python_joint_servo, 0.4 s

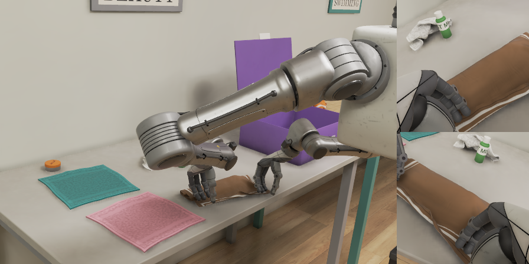R joints 14 35 -60 123 8 -76 79, 431 -79 24, -19 26 -95, 98 -1 -20, 32, tips 15 26 134, 25 75 135, 7 75 135, -11 76 131. L joints 42 53 -82 116 29 -48 75, 504 129 33, -26 -17 -95, -93 32 20, 32, tips 15 -26 134, 25 -75 135, 7 -75 135, -11 -75 131. Torso joints 827. Base. Camera -357 1099 667, 66 -69 -31, -71 -71 7
right.servo_j([0.240, 0.611, -1.053, 2.153, 0.134, -1.334, 1.370])
right.gripper.move(0.032)
right.move_thumb(0.015, 0.026, 0.134)
right.move_index(0.025, 0.075, 0.135)
right.move_middle(0.007, 0.075, 0.135)
right.move_ring(-0.011, 0.076, 0.131)
left.servo_j([0.740, 0.932, -1.435, 2.029, 0.510, -0.845, 1.317])
left.gripper.move(0.032)
left.move_thumb(0.015, -0.026, 0.134)
left.move_index(0.025, -0.075, 0.135)
left.move_middle(0.007, -0.075, 0.135)
left.move_ring(-0.011, -0.075, 0.131)
torso.move(0.827)
base.move(0.000, 0.000, 0.000)

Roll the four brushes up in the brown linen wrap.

right.servo_j([0.240, 0.611, -1.052, 2.151, 0.136, -1.331, 1.370])
right.move_thumb(0.015, 0.027, 0.134)
right.move_index(0.025, 0.074, 0.135)
right.move_middle(0.007, 0.076, 0.136)
right.move_ring(-0.011, 0.077, 0.131)
left.servo_j([0.724, 0.923, -1.436, 2.007, 0.495, -0.831, 1.311])
left.gripper.move(0.033)
left.move_index(0.025, -0.074, 0.135)
